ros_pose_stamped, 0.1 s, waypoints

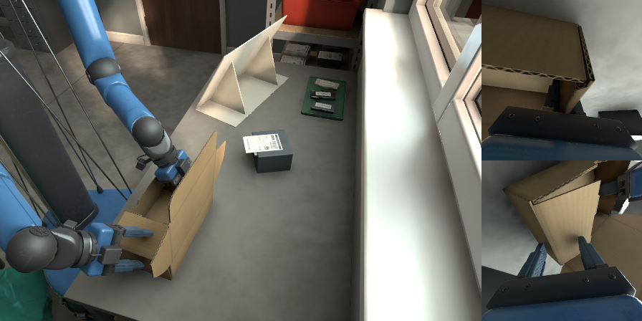R 567 -175 88, 34 64 -69, -12 76 64, 63. L 535 54 26, 41 8 -91, -14 99 2, 13. Base. Camera 940 -391 738, -34 62 -71, 88 48 0
right_pose: {position: {x: 0.5674, y: -0.1749, z: 0.0882}, orientation: {x: 0.006, y: 0.919, z: 0.349, w: 0.183}}
right_gripper: {position: 0.0628}
left_pose: {position: {x: 0.5348, y: 0.0541, z: 0.0263}, orientation: {x: -0.069, y: 0.975, z: 0.025, w: 0.210}}
left_gripper: {position: 0.0128}
base: {forward: 0.0000, left: 0.0000, turn_left: 0.000}

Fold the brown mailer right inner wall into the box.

right_pose: {position: {x: 0.5678, y: -0.1679, z: 0.0763}, orientation: {x: -0.015, y: 0.941, z: 0.280, w: 0.189}}
right_gripper: {position: 0.0578}
left_pose: {position: {x: 0.5347, y: 0.0554, z: 0.0169}, orientation: {x: -0.067, y: 0.973, z: 0.047, w: 0.215}}
left_gripper: {position: 0.0000}
base: {forward: 0.0000, left: 0.0002, turn_left: 0.001}
